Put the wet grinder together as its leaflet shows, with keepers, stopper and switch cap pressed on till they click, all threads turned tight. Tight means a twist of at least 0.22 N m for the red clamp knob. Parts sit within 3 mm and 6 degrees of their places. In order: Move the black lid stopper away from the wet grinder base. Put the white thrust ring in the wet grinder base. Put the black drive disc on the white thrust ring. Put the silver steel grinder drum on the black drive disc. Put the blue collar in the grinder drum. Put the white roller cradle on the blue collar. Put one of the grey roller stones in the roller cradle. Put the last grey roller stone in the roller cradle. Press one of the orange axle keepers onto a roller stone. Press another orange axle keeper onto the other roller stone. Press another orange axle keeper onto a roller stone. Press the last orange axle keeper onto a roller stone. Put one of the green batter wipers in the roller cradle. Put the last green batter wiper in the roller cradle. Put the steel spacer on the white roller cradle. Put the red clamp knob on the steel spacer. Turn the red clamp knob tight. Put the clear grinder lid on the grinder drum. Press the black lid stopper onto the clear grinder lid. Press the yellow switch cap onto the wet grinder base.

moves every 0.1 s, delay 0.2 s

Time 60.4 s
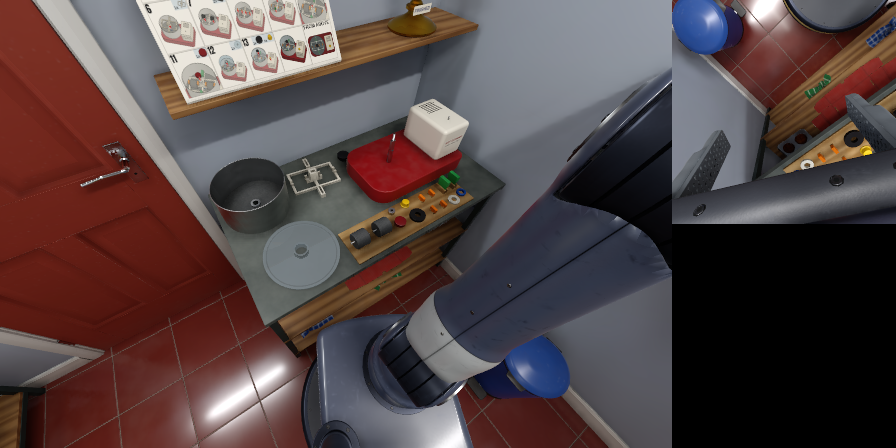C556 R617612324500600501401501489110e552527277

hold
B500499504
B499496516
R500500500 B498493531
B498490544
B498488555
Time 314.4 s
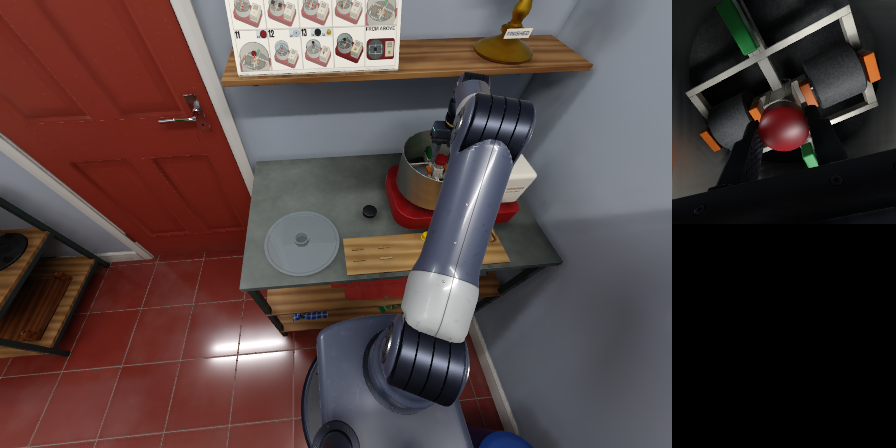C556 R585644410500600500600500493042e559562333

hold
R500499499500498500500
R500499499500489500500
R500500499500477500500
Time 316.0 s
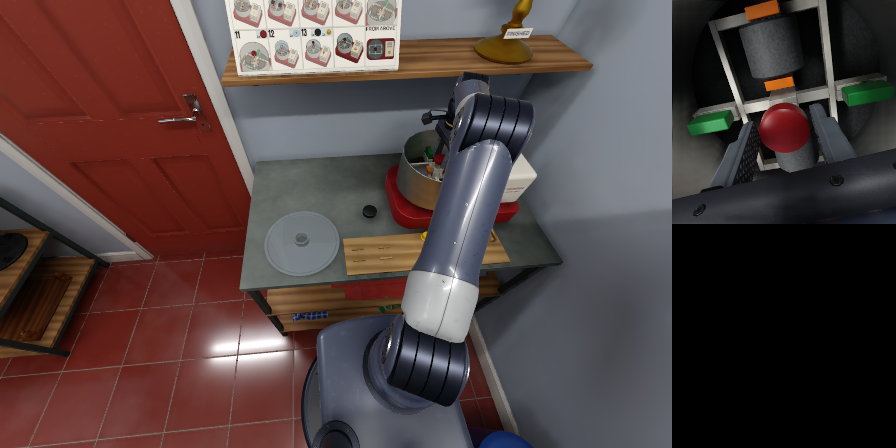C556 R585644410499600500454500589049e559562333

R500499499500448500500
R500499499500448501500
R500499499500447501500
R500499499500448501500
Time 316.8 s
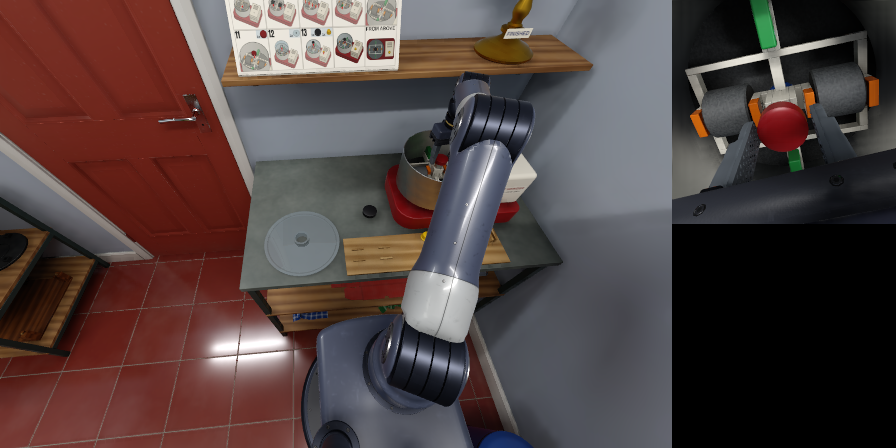C556 R585644410500600500412499453049e559562333

R500500499500459501500
R500500500500471500500
R500499499500484500500
hold
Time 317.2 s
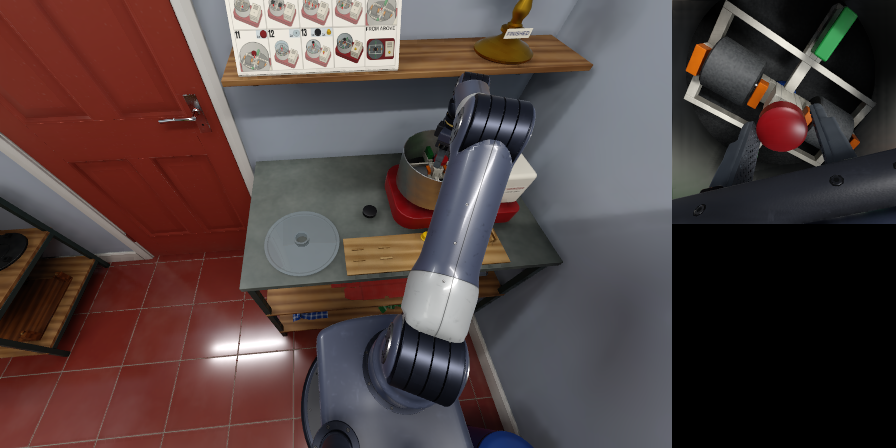C556 R585644410499600499452499412049e559563333

hold
R500499499501501500481
hold
R500499499500500500500
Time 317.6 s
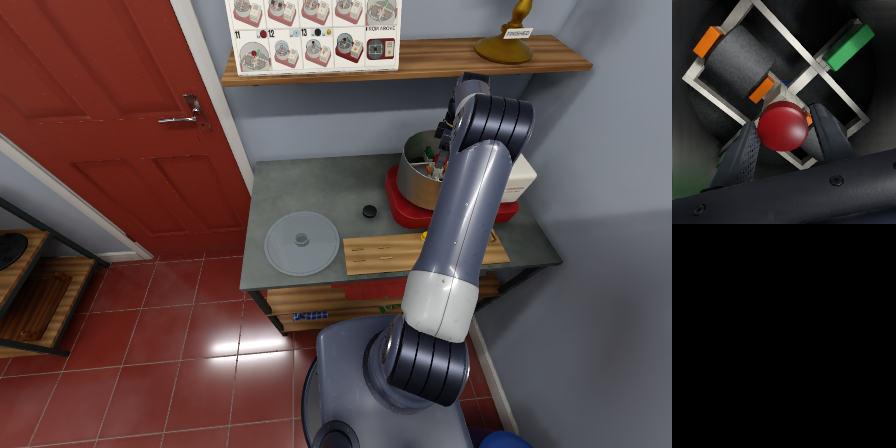C556 R585644410499600499460499408049e559562333

hold
hold
hold
R500499498499511500500
R500499498499524500500
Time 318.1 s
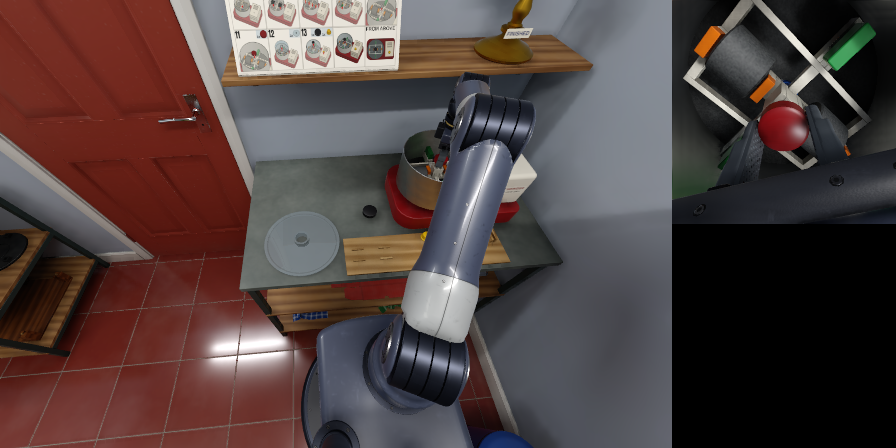C556 R585644410499600500460500408041e559562333

R500499498499536499500
R499499498499546499500
R499499498499551499500
R499499498499552500500
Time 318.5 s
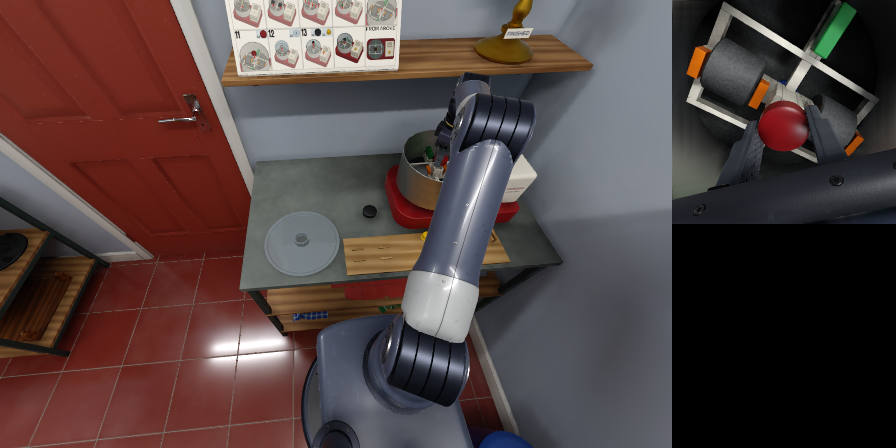C556 R585644410500600500420500440041e559562333

R499499498499552500500
R499499498499551499500
R499499498499552499500
R499499498499552499500
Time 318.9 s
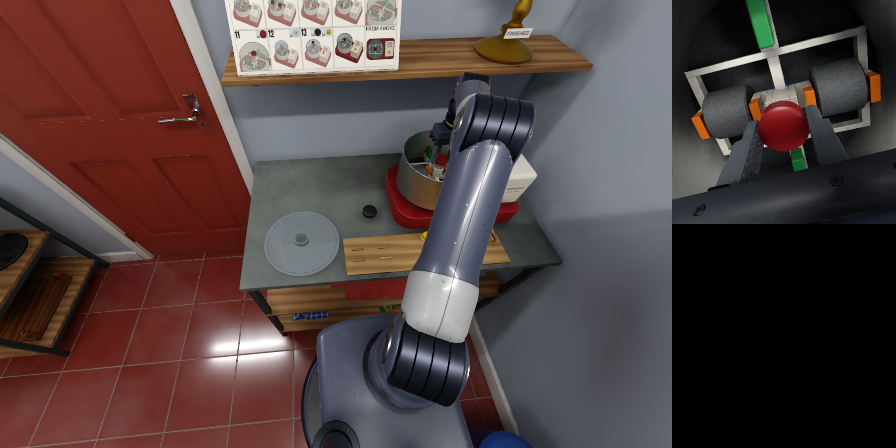C556 R585644410499600500401499514041e559562333

R499499498499552499500
R498499498499550499500
R498499498499541499500
R498499498499531499500
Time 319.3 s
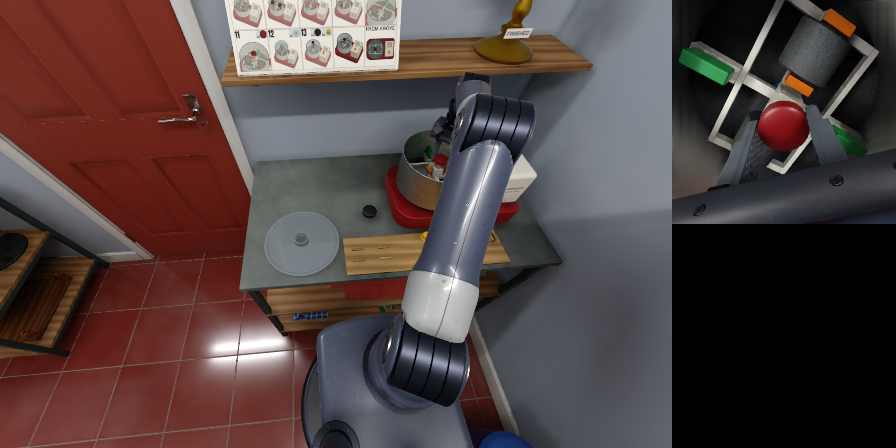C556 R585644410499600500433499574041e559562333

R498499498499524499500
R498499498499521499500
R498499498498520499500
R498499498498520499500
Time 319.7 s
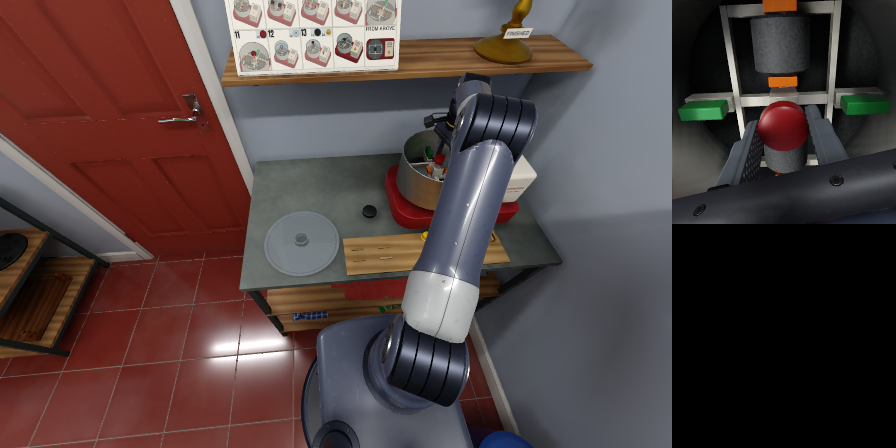C556 R585644410499600501473499596041e559562333

R498499498499520500500
R498499498499520500500
R498499498499515500500
R498499498499510500500
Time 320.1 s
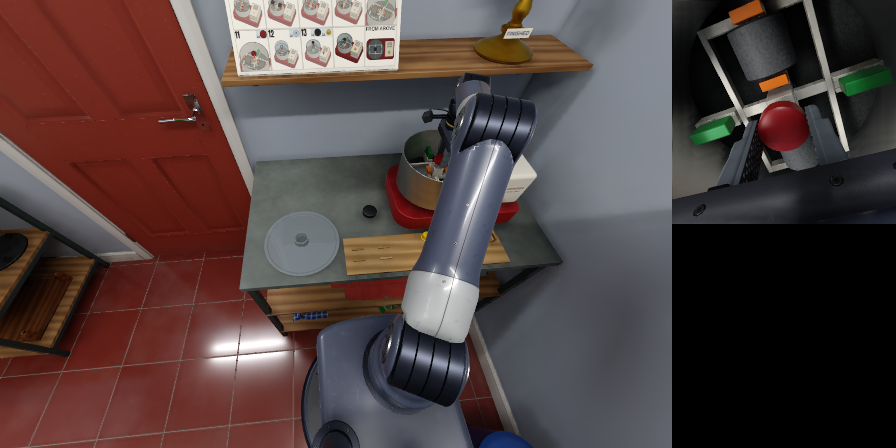C556 R585644410500600501503499600041e559562333

R498499498499508500500
R498499499499507500500
R500499499500499500500
hold
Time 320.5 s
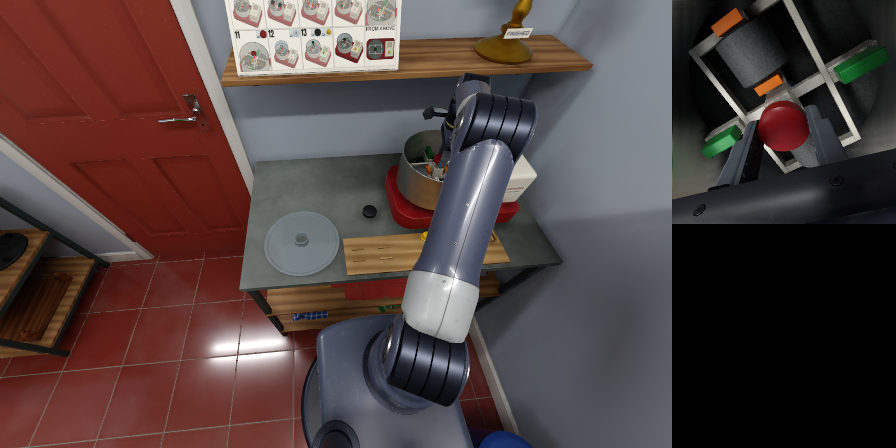C556 R585644410500600501518499598041e559562333

hold
hold
hold
R499499499500503500500
R499499499500508500500
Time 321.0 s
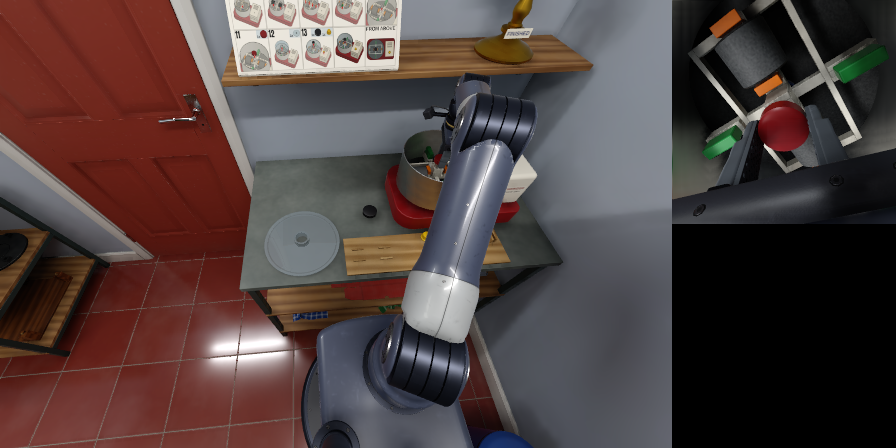C556 R585644410500600501517499599041e559562333

R500499499500512500500
R500499499500512500500
R500499499500508500500
hold
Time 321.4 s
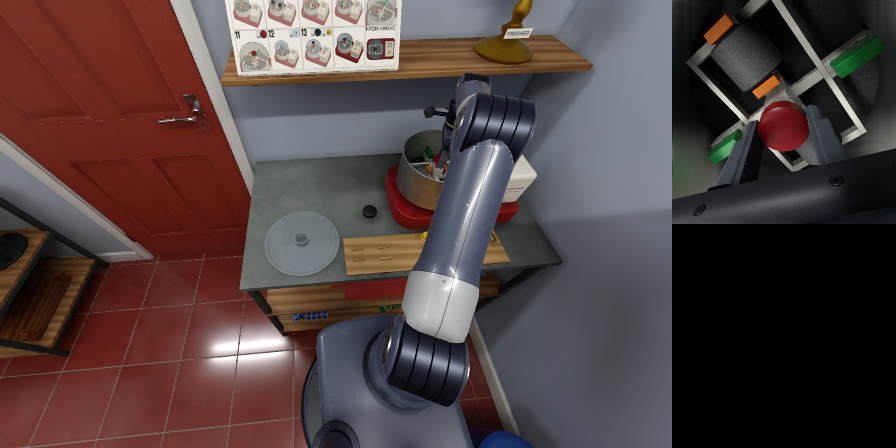C556 R585644410500600501530499596041e559562333

hold
R500499499500502500511
hold
hold
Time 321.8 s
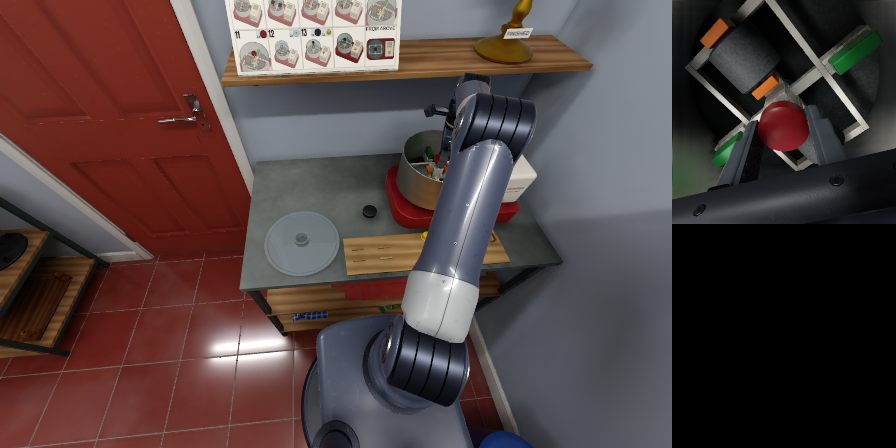C556 R585644410500600501532499595046e559562333

hold
R500498499
R500493499
R499486498
R497479498
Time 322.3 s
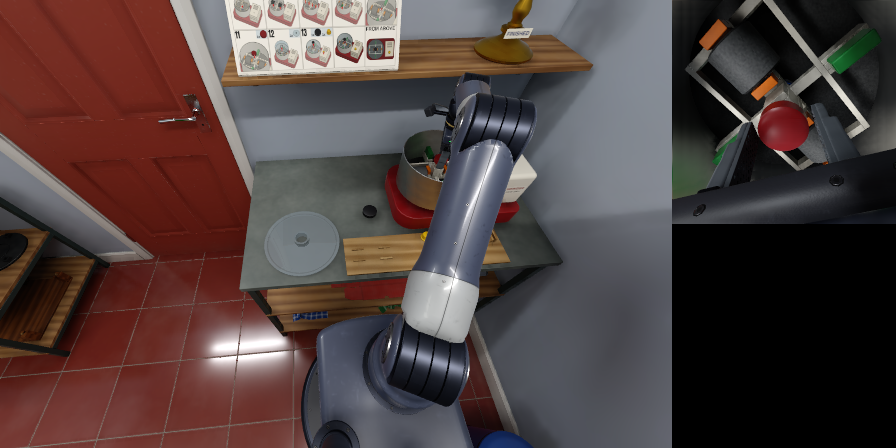C556 R585644410500600500533500594052e559562333

R492474497501500500518
R481476492
R470482487
R464487486
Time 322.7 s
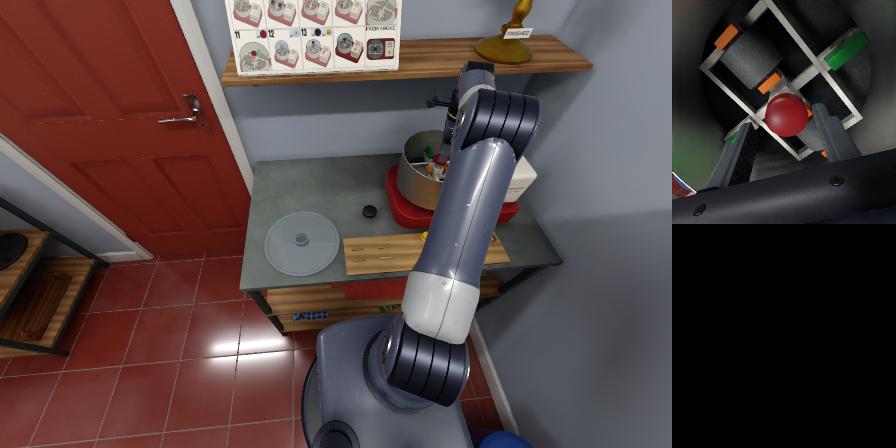C556 R583635409500600501533499594062e556556329

R465492486499499500500
R470495488
R473497490
R467499487
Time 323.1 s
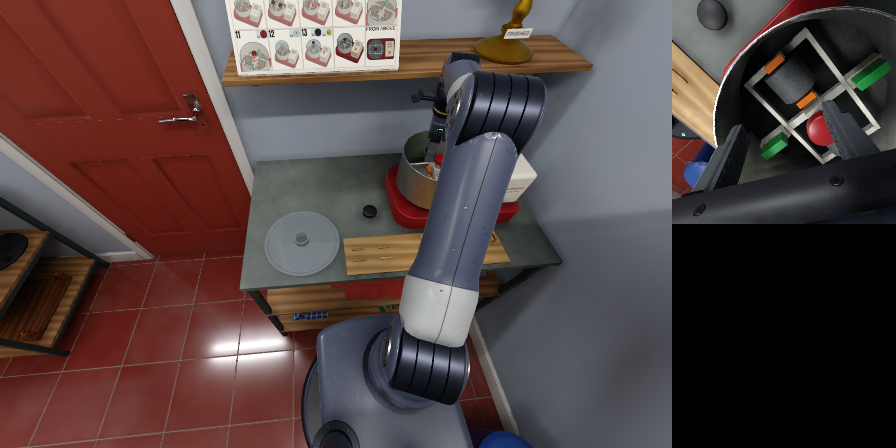C556 R568630403500600501532499595070e548548323

R460501484500499500500
R456503484
R458506485
R468507488
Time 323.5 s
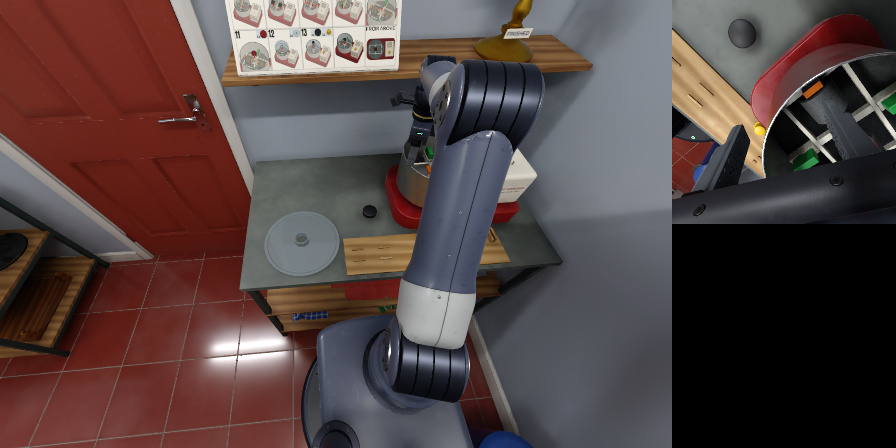C556 R552630398500600501531499595070e541543318

R478507491
R482509493
R480511492500499501500
R472515489
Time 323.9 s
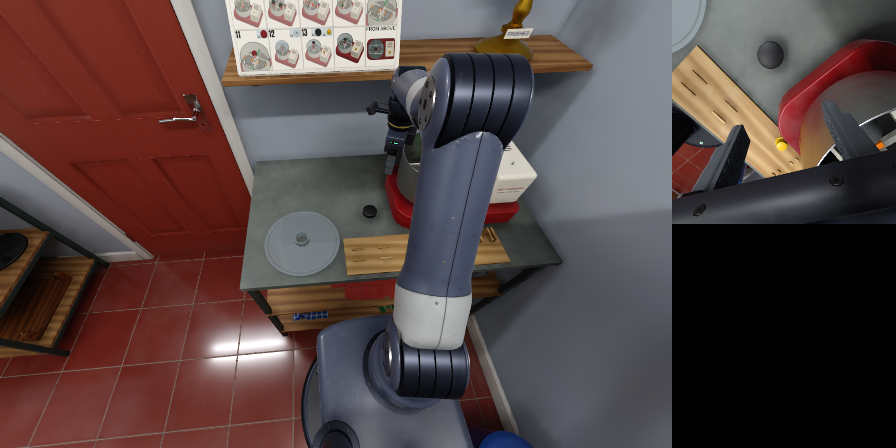C556 R539634393500600501531499595070e536541316

R464520485
R459524483500499500500
R458525482
R457526481
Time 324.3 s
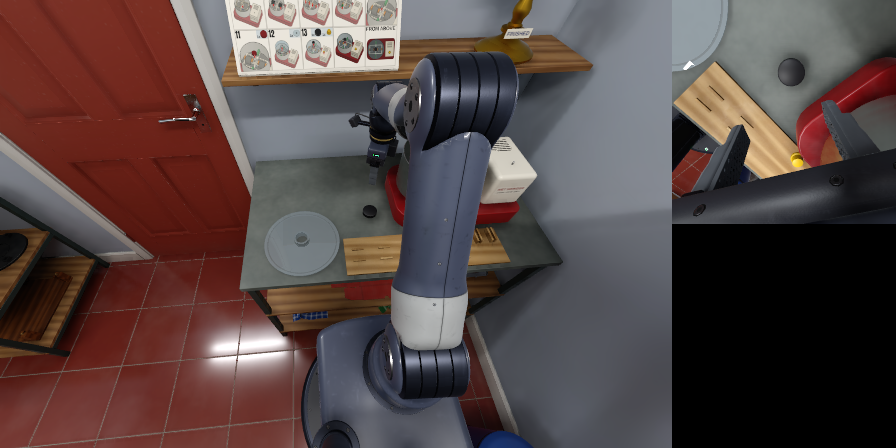C556 R525642388500600500530500595070e530541315

R457526481
R458526481500499500500
R458525481
R459524482
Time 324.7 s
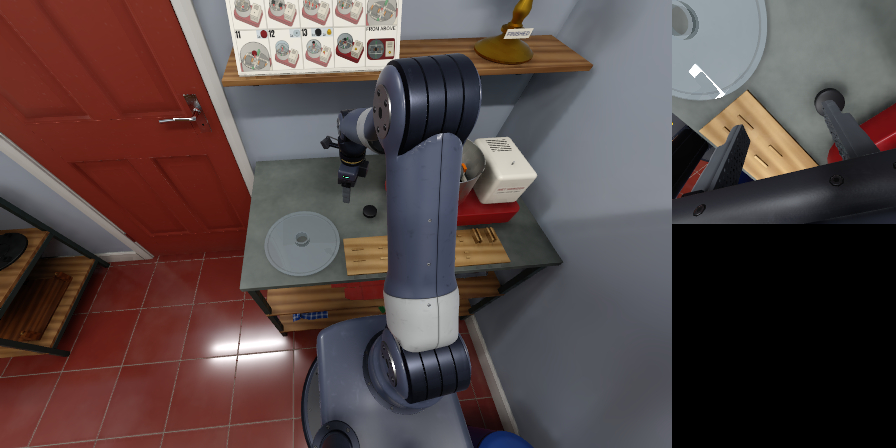C556 R504655379500600500529500596070e521543316

R459525482500499501500
R460525483
R462525483
R465523484
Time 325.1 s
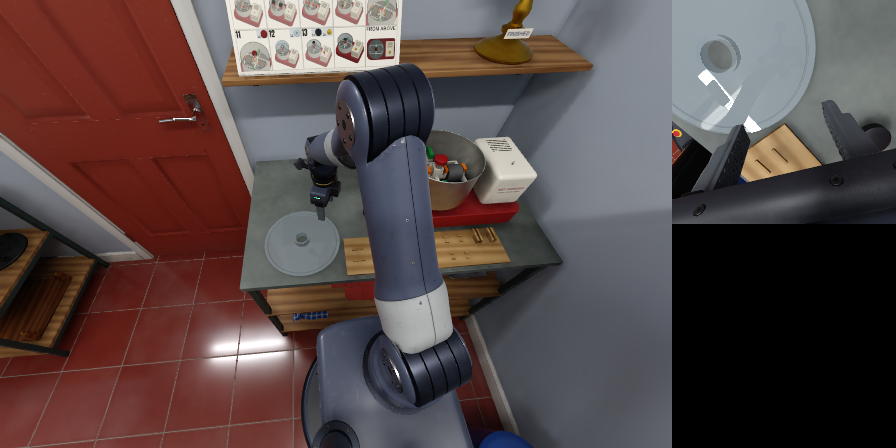C556 R487665373500600500528500596070e510548318

R468521485500499500500
R478515489
R488510494
R495504498
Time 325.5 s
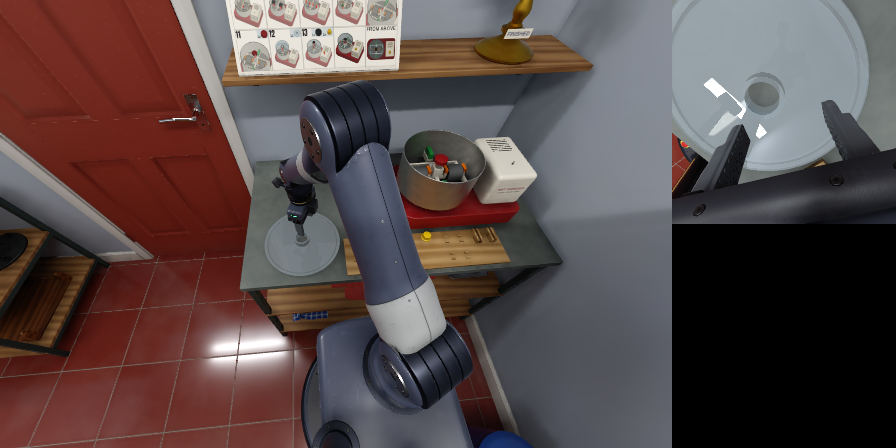C556 R472675366501600500527500596070e500553319

R499501499
hold
hold
hold
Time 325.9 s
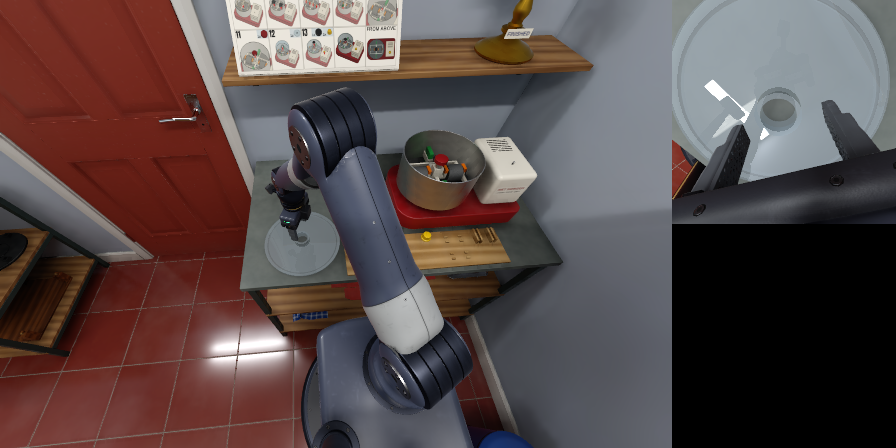C556 R470677365500600500527500596070e499554320

hold
R502499500
hold
R502499499
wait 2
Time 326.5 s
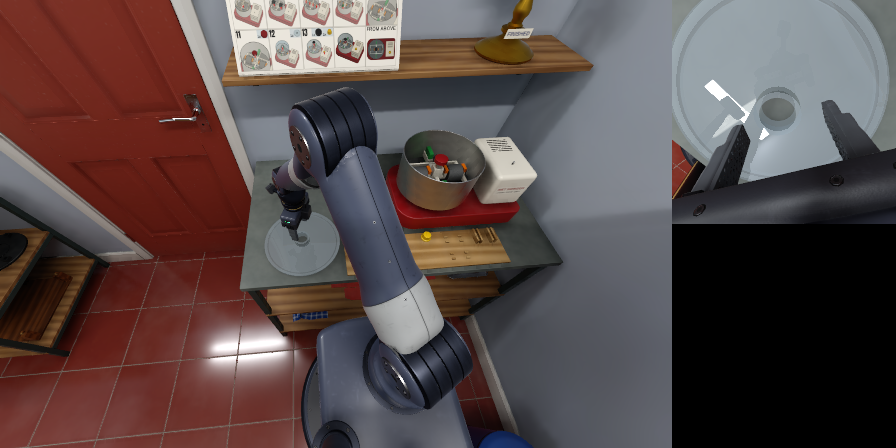C556 R470677365500600500527500596070e499554320

R501505498
R502513496500499501500
R503521494
R503525494500499501500
